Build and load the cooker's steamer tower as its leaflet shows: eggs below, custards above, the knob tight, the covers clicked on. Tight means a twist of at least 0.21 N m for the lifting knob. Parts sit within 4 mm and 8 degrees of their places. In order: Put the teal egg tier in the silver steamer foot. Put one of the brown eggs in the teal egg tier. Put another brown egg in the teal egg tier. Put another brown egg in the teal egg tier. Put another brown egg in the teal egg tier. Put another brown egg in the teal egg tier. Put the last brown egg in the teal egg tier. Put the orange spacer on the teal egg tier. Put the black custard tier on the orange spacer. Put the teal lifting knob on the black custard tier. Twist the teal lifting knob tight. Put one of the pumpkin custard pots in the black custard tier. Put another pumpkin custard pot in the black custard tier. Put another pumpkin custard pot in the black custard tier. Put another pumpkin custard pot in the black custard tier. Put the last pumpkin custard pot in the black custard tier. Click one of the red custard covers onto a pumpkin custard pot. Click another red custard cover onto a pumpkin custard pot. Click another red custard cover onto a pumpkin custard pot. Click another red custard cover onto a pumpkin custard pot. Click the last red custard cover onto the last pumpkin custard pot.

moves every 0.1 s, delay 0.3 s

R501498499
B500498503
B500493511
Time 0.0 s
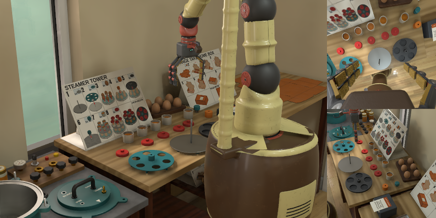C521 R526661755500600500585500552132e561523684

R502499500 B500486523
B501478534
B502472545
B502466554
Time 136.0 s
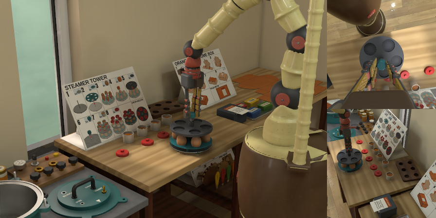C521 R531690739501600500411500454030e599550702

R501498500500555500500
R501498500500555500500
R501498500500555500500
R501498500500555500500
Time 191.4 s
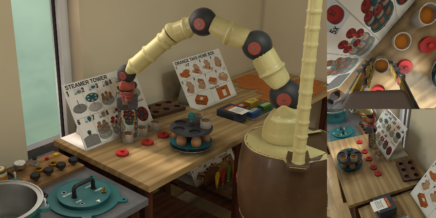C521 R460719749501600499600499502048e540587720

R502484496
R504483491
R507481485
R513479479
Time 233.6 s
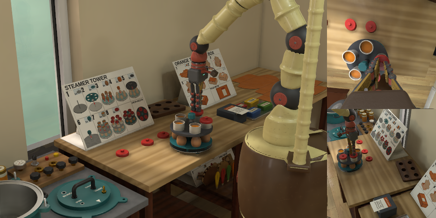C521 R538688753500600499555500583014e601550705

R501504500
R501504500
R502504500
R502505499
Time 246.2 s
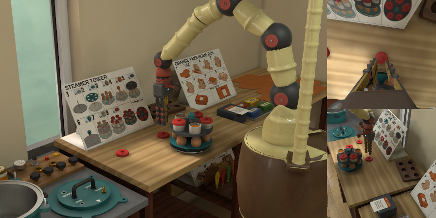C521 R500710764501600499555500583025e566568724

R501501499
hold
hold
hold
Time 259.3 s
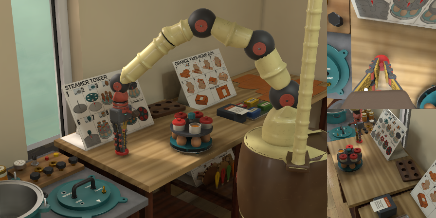C521 R456718716501600500555500583013e539584704

R541463503
R545467504
R547472504
R548474504
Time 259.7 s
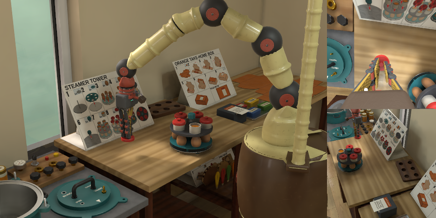C521 R467700717500600500555500583013e556568702

R550476505
R551478505
R552480505
R553482505500500499500
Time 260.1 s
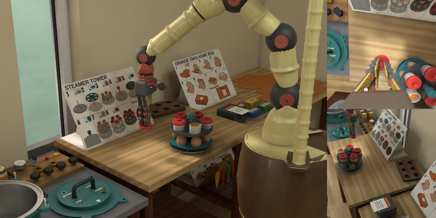C521 R487688719500600500555501583013e575557701

R553485505
R554489504
R552495504
R547501504
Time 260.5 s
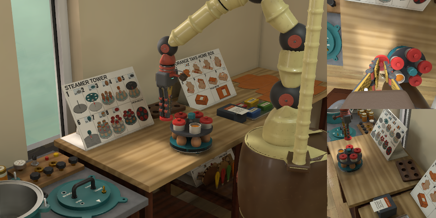C521 R506681721499600499555501583013e590551699

R535511504
R523519503
R512520502
R504515501
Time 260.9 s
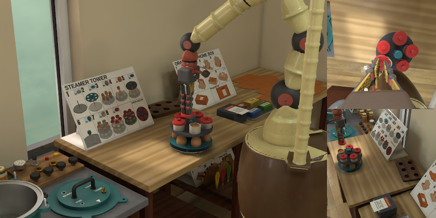C521 R530679723499600499555501583013e609548695

R502507500
hold
hold
hold
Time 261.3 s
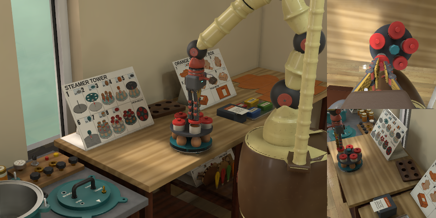C521 R534687724501600499555500583013e607549696

R501502500
R501505500
R501505500
R501504501
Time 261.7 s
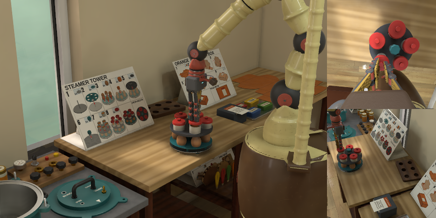C521 R534687724500600500555500583013e607549696

R502504501
R502504500
R501504500
R501504500
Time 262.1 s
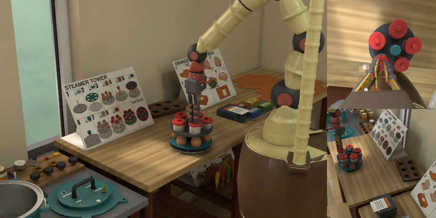C521 R534690724501600499555500583013e605550696

R501506500
R501508500
R501509500
hold
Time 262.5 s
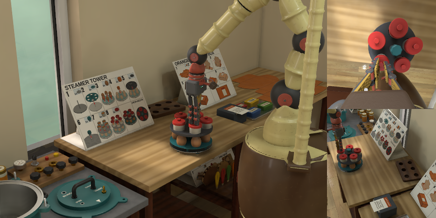C521 R534691724501600500555500583013e604550697

hold
R501502500
R501498500500500500510
R502497500500500500508
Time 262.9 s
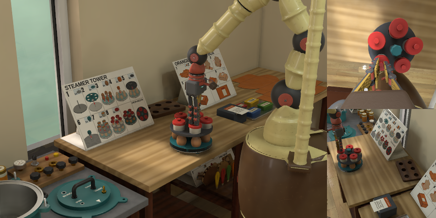C521 R534692724500600500555500583013e604550697

hold
hold
hold
hold
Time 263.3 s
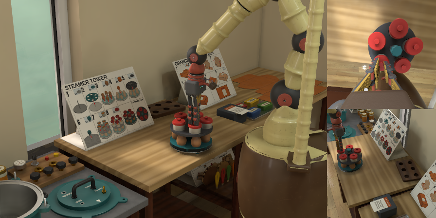C521 R534692724501600500555500583016e605550697

R500498501
R500493500
R501487500500500500540
R502480501500500500540
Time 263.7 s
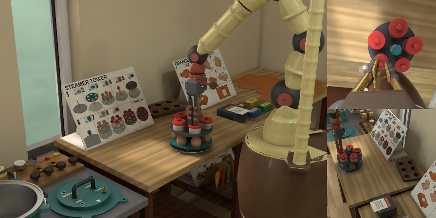C521 R534691724501600500555500583021e605550697

R502473504500500500540
R502466507499500500540
R502462511499500500540
R503462514500500500537
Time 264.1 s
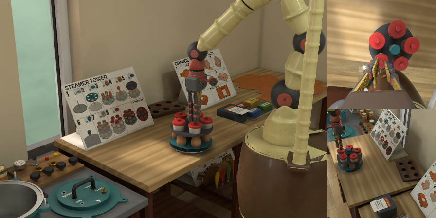C521 R534686724500600500555500583022e608549695

R502463515
R502467515
R503473514
R502481511
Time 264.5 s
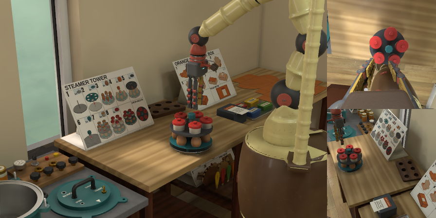C521 R535671728500600499555501583051e616546693

R502488507
hold
R501497501
hold
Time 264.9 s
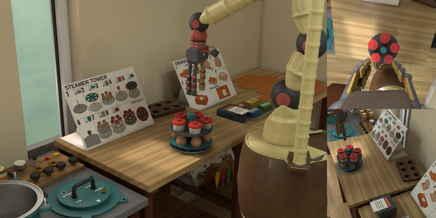C521 R535660733500600499555501583070e619545691

hold
hold
hold
hold
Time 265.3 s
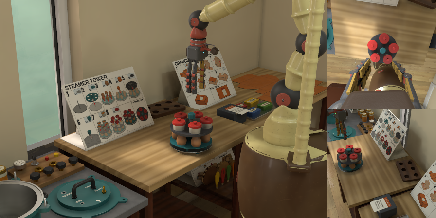C521 R535659734500600499555500583070e619545691

hold
hold
hold
hold
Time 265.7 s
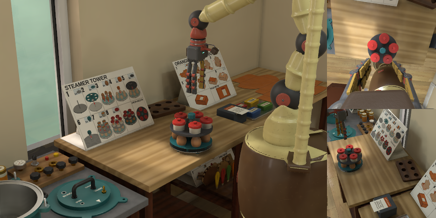C521 R535659734500600499555500583070e619545691

hold
hold
hold
hold
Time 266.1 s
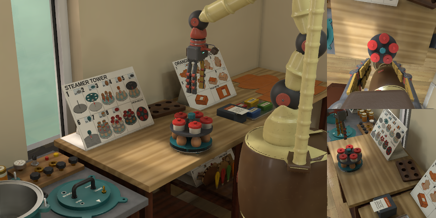C521 R535659734500600499555500583070e619545691

done
